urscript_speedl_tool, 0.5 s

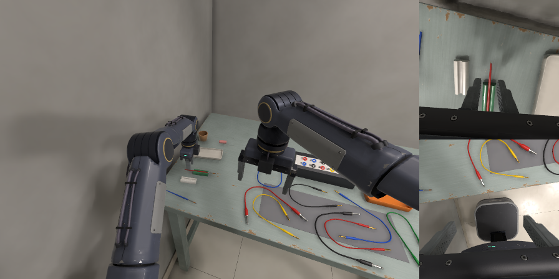R 144 421 362, 0 100 0, 92 0 -40, 110. L -91 649 662, -2 100 0, 21 0 98, 26. Camera 701, 0 61 80, 100 0 0

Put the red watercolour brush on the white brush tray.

speedl(in_tool([0.000, 0.000, 0.000, 0.00, 0.00, 0.00]), a=5) # right
rq_move(0) # right
speedl(in_tool([0.000, 0.001, 0.010, 0.00, 0.01, -0.05]), a=5) # left
rq_move(196) # left
